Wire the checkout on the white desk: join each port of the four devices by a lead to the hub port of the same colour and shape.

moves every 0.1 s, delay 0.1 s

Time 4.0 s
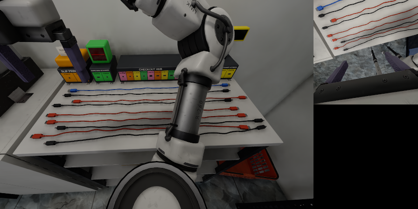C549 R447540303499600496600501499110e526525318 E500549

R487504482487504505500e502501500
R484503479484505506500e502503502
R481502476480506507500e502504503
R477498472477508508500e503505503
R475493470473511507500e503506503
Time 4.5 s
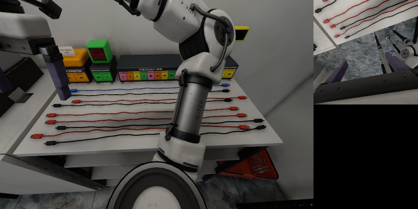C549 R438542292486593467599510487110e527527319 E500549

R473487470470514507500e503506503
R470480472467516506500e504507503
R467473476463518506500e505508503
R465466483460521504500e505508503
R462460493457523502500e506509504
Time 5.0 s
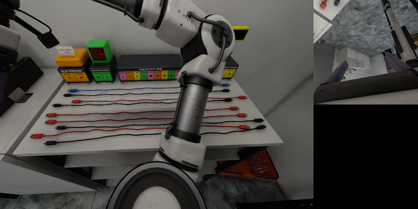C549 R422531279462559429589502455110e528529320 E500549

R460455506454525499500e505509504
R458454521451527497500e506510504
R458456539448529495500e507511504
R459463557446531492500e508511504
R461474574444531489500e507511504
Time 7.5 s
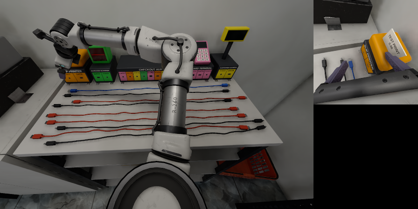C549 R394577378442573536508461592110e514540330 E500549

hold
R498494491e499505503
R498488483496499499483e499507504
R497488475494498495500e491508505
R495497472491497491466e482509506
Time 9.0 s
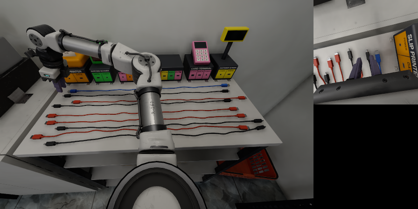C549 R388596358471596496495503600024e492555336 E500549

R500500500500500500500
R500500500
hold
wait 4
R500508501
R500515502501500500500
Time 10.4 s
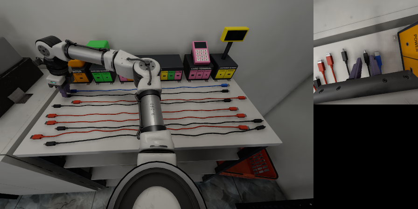C549 R389605359471596496494502600024e492560337 E500549

R500503499500501500500
hold
R500500501500500500477
hold
hold
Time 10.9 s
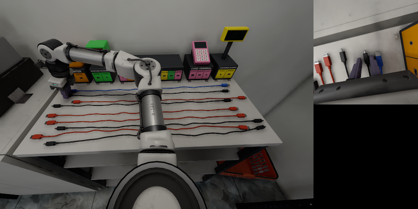C549 R389606359471596496495502600023e492560337 E500549

hold
hold
hold
R503489500500503500500
R507478501500506500500
R512470501500511500500
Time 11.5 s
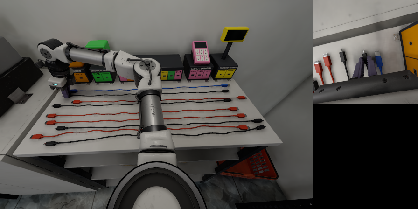C549 R389605359471596497496502600011e492560337 E500549

R516473501500515500500
R517480501500518499500e518480495
R517488501500519499500e517482495
R516493500500520499500e516485495
R517495500500520499500e516488496
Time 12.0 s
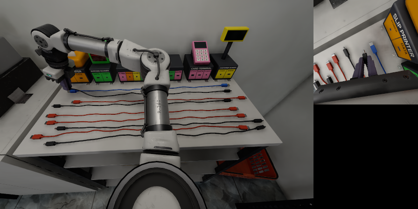C549 R396594359472596505522502598011e499551335 E500549

R517495501500519499500e514489496
R517495501500519500500e514495498
R518496502500520500500e513501499
R518497503500520500500
R519498504499520499500
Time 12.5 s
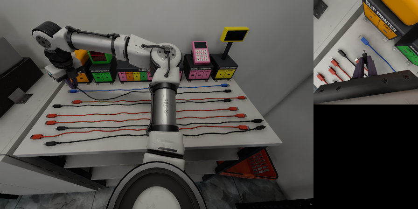C549 R405591360475596514554501584011e507547334 E500549

R519498504500519499500e511497498
R520500505500519499500e511505501
R519501505500519500500e510505501
R520502506500520500500e510499498
R520502507500520499500
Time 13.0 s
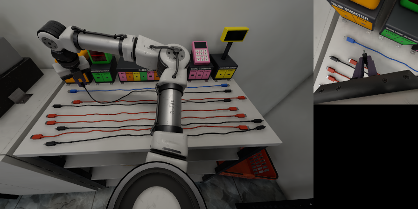C549 R415591362483596522581501559011e514547333 E500549

R520503507500520499500e509502499
R520504509500520499500e508509502
R521506511500519500500
R521508513500519500500
R520510517500518499500
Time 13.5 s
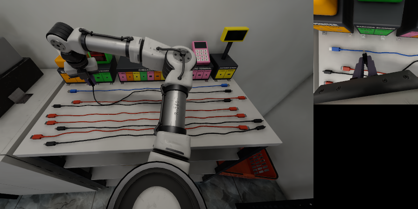C549 R424593366491596526595500531011e517549333 E500549

R518512520500516499500
R514512520500513500500
R511510517500509500500
R506506510500505500500
hold
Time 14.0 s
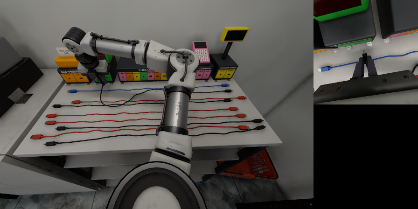C549 R433598375499596527600500506011e520551333 E500549

hold
hold
hold
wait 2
R500499506
R500499511501500500500
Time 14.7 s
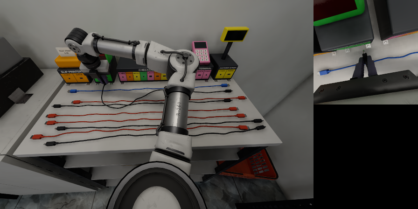C549 R433599376499596527600500505011e520552334 E500549

R499500512
R499500509501500500500e497498500
R499500507501500500500e498497499
R500500507
R500501508502500500500
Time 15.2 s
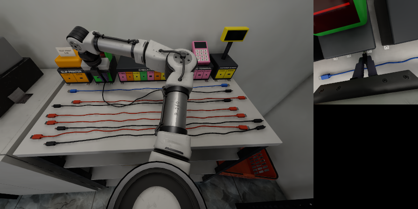C549 R433598381499596529600499505011e518551334 E500549

R500501508
R500501506
R500501505
hold
hold
R500502506502500501500
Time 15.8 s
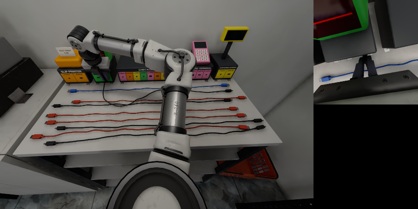C549 R433598382500596529600499505011e517551334 E500549

R500502509503500501500
hold
hold
R500501506502500500500
R500501503501500500500
R500501501500500500500
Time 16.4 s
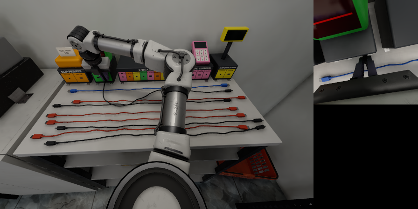C549 R433598383500596529600499504011e517552334 E500549

R500500499499500501500
hold
hold
R500501499499500500512
hold
hold
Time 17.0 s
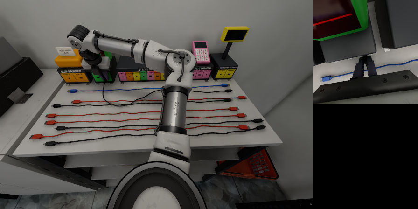C549 R433598382499596528600500504011e518552334 E500549

R500500499
hold
hold
hold
R501491493500503500500
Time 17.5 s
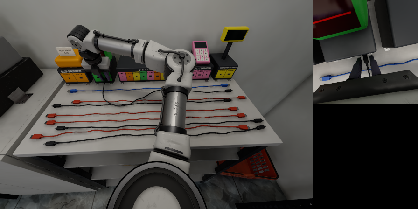C549 R433598382499596528600500504023e517552334 E500549

R504481486500507500500
R516473480500512499500e512479490
R531474480500515499500e522478487
R546482486500516499500e534484484
R555493494500515500500e541494484
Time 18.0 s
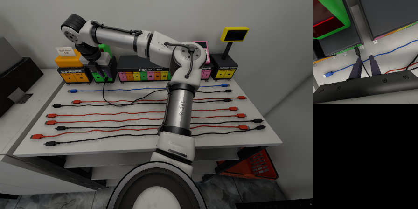C549 R441588374504596528599499487023e522545331 E500549

R559499499500514500500e544498482
R559500499500514500500e543499480
R559499498500513499500e540499478
R559499499499513499500e539500476
R559499499499514499500e536500475
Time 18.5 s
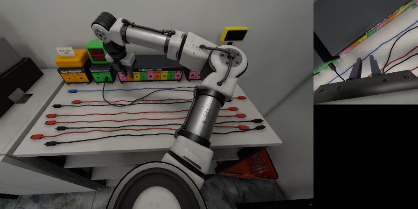C549 R473587373512596526592499462023e547544319 E500549

R559499499500514500500e534501474
R558499499500514500500e533501473
R558499499500514500500e530502473
R558499499500514499500e527502473
R559500498500513499500e525502472
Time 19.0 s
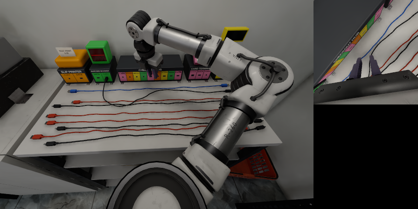C549 R500587372517596523582499442023e560544308 E500549

R559499498500513499500e523502472
R559499498500514500500e521503473
R558499499500514500500e518503475
R558499499500514500500e516502475
R558499498500514499500e514502477
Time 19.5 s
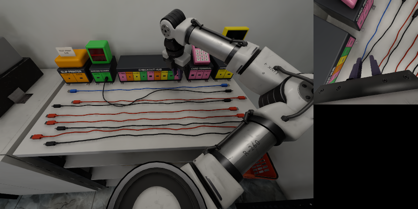C549 R532586371522596517564499423023e574546291 E500549

R559499498500514499500e512502479
R558499498500513499500e510501481
R558499499500513500500e509502482
R558500498500514500500e507502485
R558502498500515500500e506503488
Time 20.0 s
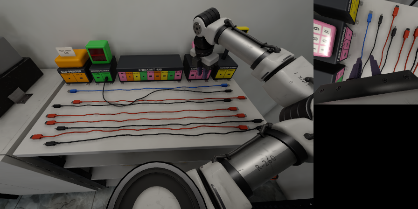C549 R561586370526596511544499410023e579547282 E500549

R558507497500515499500e506505490
R556512497500516499500e506508493
R552519497500517499500e505510496
R546523497500517499500e504511498
R535521497500514499500
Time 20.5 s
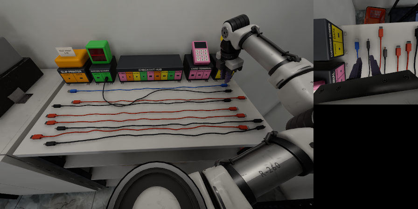C549 R586592369529596504520498402023e581550279 E500549

R524516498500510500500
R512509499
hold
hold
R499500500
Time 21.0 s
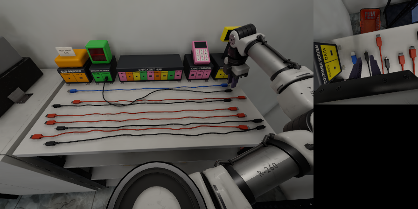C549 R595597368529596500509498400023e582554279 E500549

hold
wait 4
R500510499501501500500
R500520497
R501524497
R501519499e503507496
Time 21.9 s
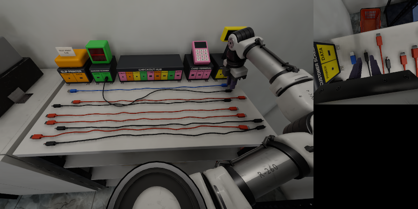C549 R594602367529596501508499400023e584557277 E500549

R500511500
hold
hold
R500500500500500500477
hold
hold
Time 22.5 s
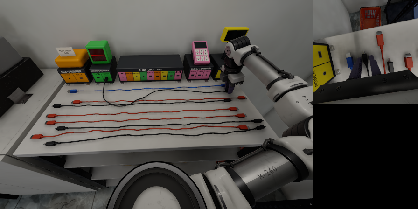C549 R595606367529596501508499400023e584558277 E500549

hold
hold
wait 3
R498489500500499500500
R495476500500497500500
R489465500500494500500
